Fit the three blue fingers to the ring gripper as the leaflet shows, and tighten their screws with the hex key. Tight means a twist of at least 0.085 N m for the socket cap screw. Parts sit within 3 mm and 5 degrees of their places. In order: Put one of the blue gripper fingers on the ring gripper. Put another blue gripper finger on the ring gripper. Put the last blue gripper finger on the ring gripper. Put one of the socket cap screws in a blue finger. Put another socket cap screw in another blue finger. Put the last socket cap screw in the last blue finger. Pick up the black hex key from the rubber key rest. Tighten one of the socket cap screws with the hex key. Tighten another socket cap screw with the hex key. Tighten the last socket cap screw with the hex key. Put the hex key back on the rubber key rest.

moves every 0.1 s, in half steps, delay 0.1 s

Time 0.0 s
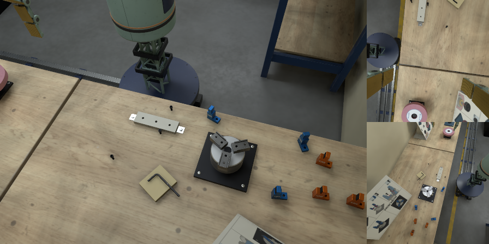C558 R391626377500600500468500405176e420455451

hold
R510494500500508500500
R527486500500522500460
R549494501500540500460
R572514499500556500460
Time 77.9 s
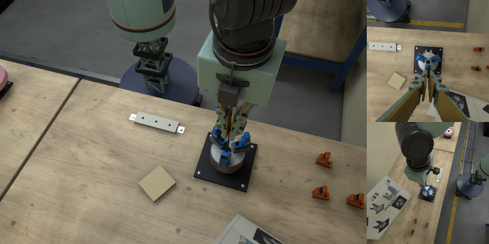C558 R519638331500600500593500462003e489481419

R500500502500500500500
hold
R500504500
R500518500
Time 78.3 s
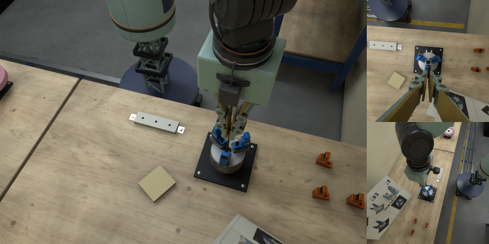C558 R519638331500600500593500462003e489481419

R500534502500498500500
R500534502
R500524500
R500512500
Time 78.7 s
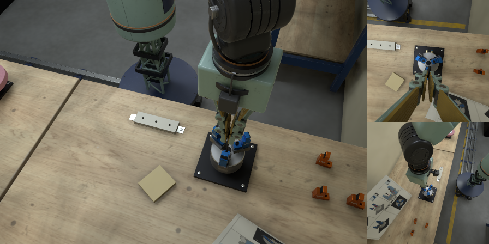C558 R519644331500600500593500463003e489483416

R500510500
hold
hold
hold
R500504500500504500500
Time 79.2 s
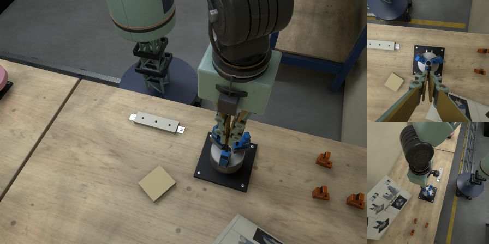C558 R519645331500600500593500463003e490484416

R500504500500532500500
R500504500500564500500
R500504500500580500500
R500504500500582500500
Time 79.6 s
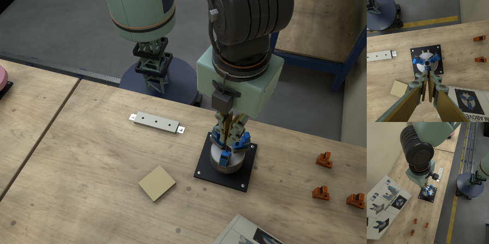C558 R519645331500600500573500432003e490484416

R500504500500582500500
R500504500502584500500
R500504500502584498500
R500504500500584500500
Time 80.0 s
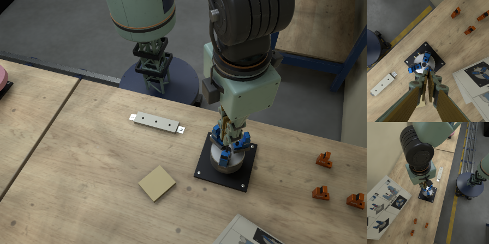C558 R519645331500600500522500402003e490484416

R500504500500582500500
R500502500500582500500
R500502500500582500500
R500502500500584498500
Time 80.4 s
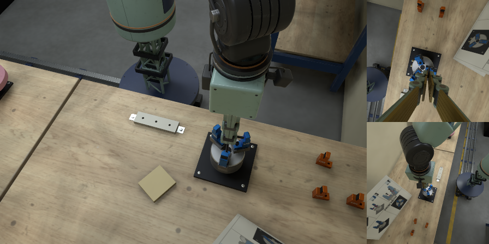C558 R519645331500600500463500407003e490484416

R500502500500582500500
R500502500502582500500
R500502500502582500500
R500502500500582500500
